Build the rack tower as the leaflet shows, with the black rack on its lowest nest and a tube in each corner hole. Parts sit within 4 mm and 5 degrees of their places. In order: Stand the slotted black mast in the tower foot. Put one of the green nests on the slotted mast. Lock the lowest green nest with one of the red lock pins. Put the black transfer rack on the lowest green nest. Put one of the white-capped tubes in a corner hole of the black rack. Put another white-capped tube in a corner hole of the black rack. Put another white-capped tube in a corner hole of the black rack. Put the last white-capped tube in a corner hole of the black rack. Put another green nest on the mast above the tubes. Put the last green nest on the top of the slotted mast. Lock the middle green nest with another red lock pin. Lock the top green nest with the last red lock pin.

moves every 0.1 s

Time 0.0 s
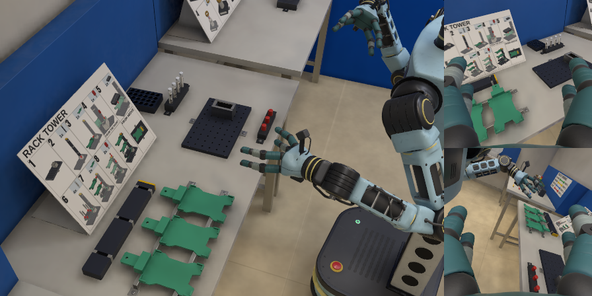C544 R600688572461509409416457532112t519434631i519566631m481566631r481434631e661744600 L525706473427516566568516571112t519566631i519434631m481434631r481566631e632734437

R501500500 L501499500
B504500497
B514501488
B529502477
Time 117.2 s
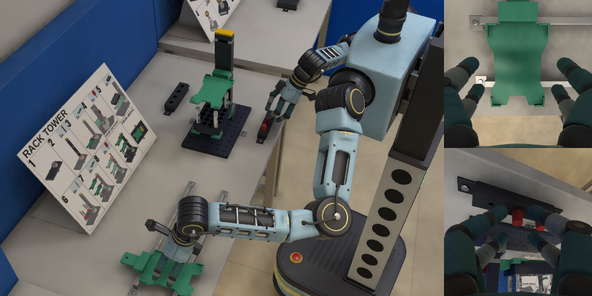C544 R543757565453588496507500400022t519481631i519519631m481520631r481480631e615733623 L469753420473596511535499594088t519552631i519448631m481448631r481552631e559714424

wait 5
L501498500
hold
hold
hold
L500504501
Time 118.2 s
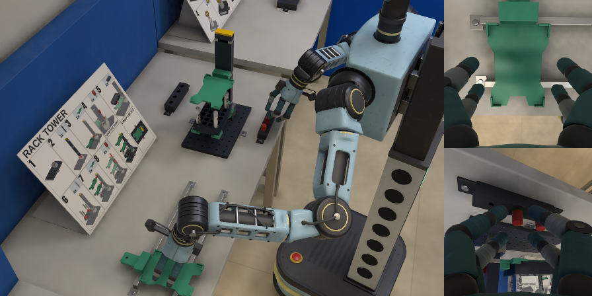C544 R543757565453588496507500400022t519481631i519519631m481520631r481480631e615733623 L469753420473596510534500594088t519552631i519448631m481448631r481552631e559714424

L499510502
L498519502
L497525503
L497528502
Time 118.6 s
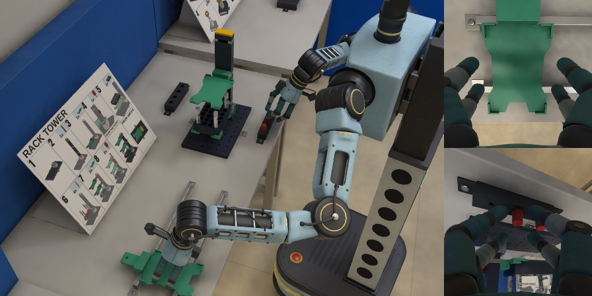C544 R543757565453588496507500400022t519481631i519519631m481520631r481480631e615733623 L468758420473596510534499594088t519552631i519448631m481448631r481552631e558715425

L498528502
L500521501
L501514501
L501507501
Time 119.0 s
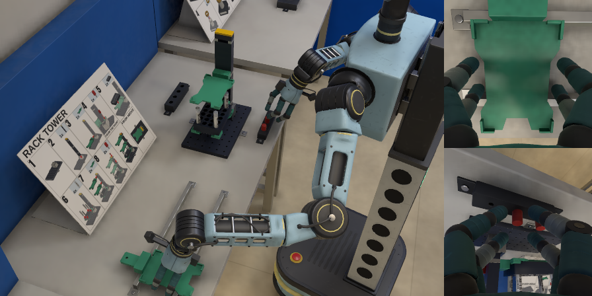C544 R543757565453588496507500400022t519481631i519519631m481520631r481480631e615733623 L467765421473596511534499594088t519552631i519448631m481448631r481552631e558717426

L501503500
hold
Lt500493500i500506500m500506500r500494500
Lt500497500i500503500m500504500r500497500
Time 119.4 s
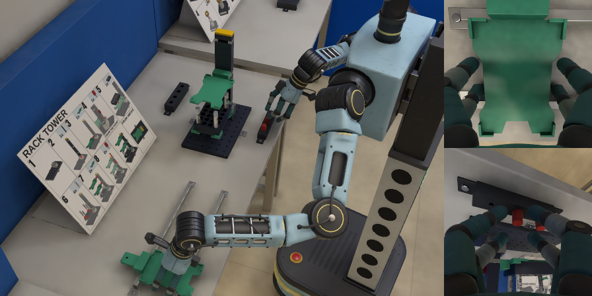C544 R543757565453588496507500400022t519481631i519519631m481520631r481480631e615733623 L467767421473596511534499594086t519550631i519449631m481449631r481551631e558718426

Lt500489501i500516501m500517501r500484501
Lt500494500i500505500m500505500r500495500
Li500499500m500504500r500496500
Lt500492500i500511500m500510500r500491500
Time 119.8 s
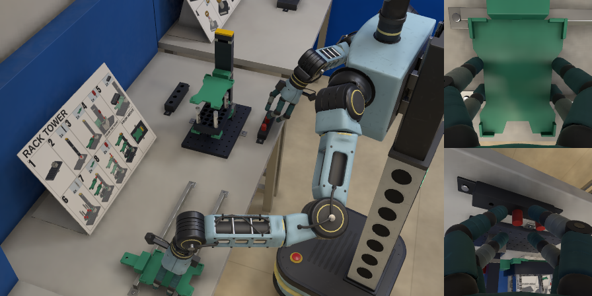C544 R543757565453588496507500400022t519481631i519519631m481520631r481480631e615733623 L467767421473596510534500594075t519545631i519454632m481456632r481544632e558718426

Lt500483499i500528497m500527497r500476497
Lt500474496i500542491m500540491r500463492
hold
Li500539492m500537492r500465493
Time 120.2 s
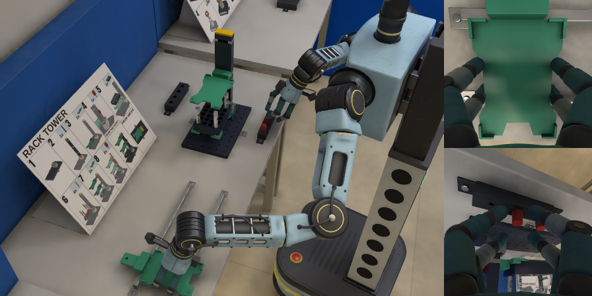C544 R543757565453588496507500400022t519481631i519519631m481520631r481480631e615733623 L467767421472596510534500594072t519543631i519455631m481458631r481541631e558718426

Lt500477497i500535494m500533493r500469494
Lt499479498i500532495m500531494r500472495
Lt499481498i500530496m500528495r500474496
Lt500482499i500529497m500527496r500475497
Li500528497r500476497
L501497501t500483499m500526496
L501494501t500482499i500529496m500527496
L502488505499502500500t500481499i500530496m500528496r500474497
L503481512499505500500
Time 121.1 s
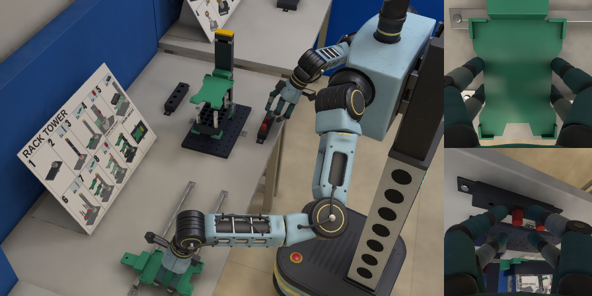C544 R543757565453588496507500400022t519481631i519519631m481520631r481480631e615733623 L467765421473596510535500594072t519544631i519455631m481458631r481542631e558717426

L505473523499509500500
L506467534499513499500t500480498i500531495m500529495r500473496
L508463545498517498500e496489494
L509461554498521497500
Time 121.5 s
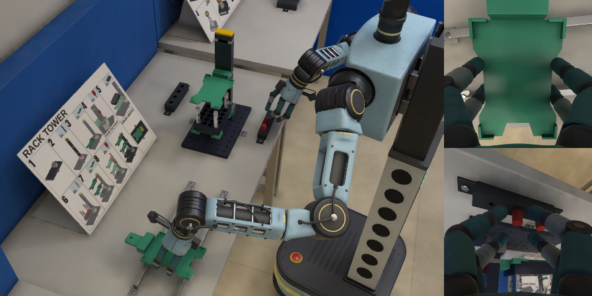C544 R543757565453588496507500400022t519481631i519519631m481520631r481480631e615733623 L469756430475596512546501589072t519544631i519456631m481458631r481542631e558716425

L511461561498524497500
L511461564499526497500
L512461565499526497500
L512461565499526497500
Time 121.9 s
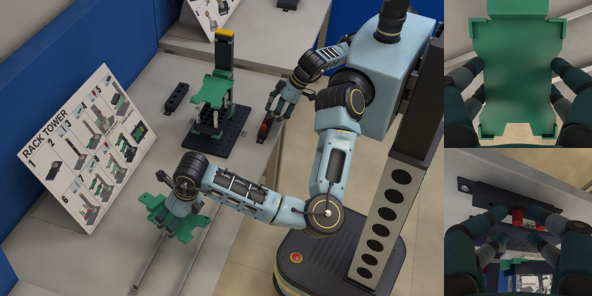C544 R543757565453588496507500400022t519481631i519519631m481520631r481480631e615733623 L472744450481597515568502574072t519544631i519456631m481458631r481542631e554712424

L512461565500526498500
L512461565501526498500e468473500
L512461565501526498500
L512461566501526498500
